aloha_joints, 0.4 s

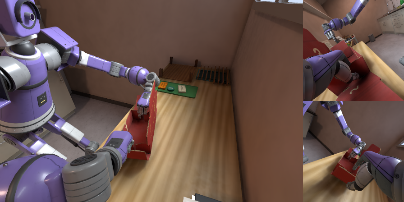R joints 95 50 -56 71 123 -85 -76, 540 -208 976, 0 29 -96, -6 95 29, 28, tips 15 17 124, 15 76 126, 6 44 74, -10 40 66. L joints 78 36 -50 73 110 -78 -74, 512 99 853, -10 -31 -95, 9 94 -32, 0, tips 20 -39 123, 17 -51 125, 6 -45 62, -10 -43 55. Torso joints 404. Base. Camera 691 -450 1372, -16 79 -59, 98 19 -2
[1.358, 0.621, -0.866, 1.274, 1.916, -1.369, -1.299, 0.00, 0.020, -0.039, 0.123, 0.017, -0.051, 0.125, 0.006, -0.045, 0.062, -0.010, -0.043, 0.055, 1.659, 0.865, -0.981, 1.244, 2.144, -1.486, -1.324, 0.29, 0.015, 0.017, 0.124, 0.015, 0.076, 0.126, 0.006, 0.044, 0.074, -0.010, 0.040, 0.066, 0.404, 0.000, 0.000, 0.000]

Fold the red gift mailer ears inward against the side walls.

[1.343, 0.614, -0.870, 1.252, 1.915, -1.366, -1.316, 0.00, 0.020, -0.068, 0.110, 0.023, -0.021, 0.109, 0.006, -0.044, 0.063, -0.010, -0.042, 0.056, 1.507, 0.804, -0.963, 0.994, 2.300, -1.519, -1.615, 0.29, 0.015, 0.017, 0.124, 0.015, 0.076, 0.126, 0.006, 0.044, 0.074, -0.010, 0.040, 0.066, 0.403, 0.000, 0.000, 0.000]
